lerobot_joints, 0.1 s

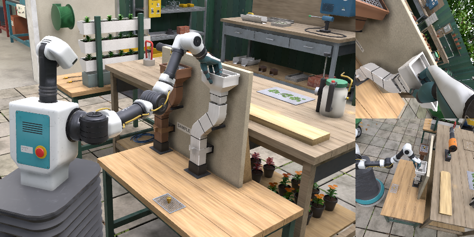R joints 95 19 59 -14 -106 -13, 608 -483 550, -9 -28 -96, 94 -35 1, 0, tips 15 41 124, 21 54 125, 2 50 125, -12 48 121, -28 49 109. Torso joints 226. Base. Camera -1127 -867 1059, 89 28 -37, 31 -95 2
{"j1.pos": 94.9, "j2.pos": 19.0, "j3.pos": 58.6, "j4.pos": -14.2, "j5.pos": -106.1, "j6.pos": -12.8, "grip.pos": 0, "thumb_x.pos": 15.4, "thumb_y.pos": 41.5, "thumb_z.pos": 123.9, "index_x.pos": 21.1, "index_y.pos": 54.0, "index_z.pos": 125.3, "middle_x.pos": 1.9, "middle_y.pos": 50.3, "middle_z.pos": 124.5, "ring_x.pos": -12.1, "ring_y.pos": 47.9, "ring_z.pos": 121.2, "little_x.pos": -27.8, "little_y.pos": 49.1, "little_z.pos": 108.7, "t1.pos": 226.3, "forward.pos": 0.0, "left.pos": 0.0, "turn_left.pos": 0.0}

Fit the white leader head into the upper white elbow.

{"j1.pos": 94.0, "j2.pos": 18.9, "j3.pos": 59.3, "j4.pos": -14.1, "j5.pos": -106.0, "j6.pos": -13.2, "grip.pos": 1, "thumb_x.pos": 15.4, "thumb_y.pos": 77.0, "thumb_z.pos": 103.9, "index_x.pos": 18.9, "index_y.pos": 30.2, "index_z.pos": 113.2, "middle_x.pos": 5.1, "middle_y.pos": 40.4, "middle_z.pos": 118.5, "ring_x.pos": -11.2, "ring_y.pos": 43.1, "ring_z.pos": 118.7, "little_x.pos": -27.0, "little_y.pos": 49.1, "little_z.pos": 108.5, "t1.pos": 226.4, "forward.pos": -0.1, "left.pos": -0.1, "turn_left.pos": 0.0}
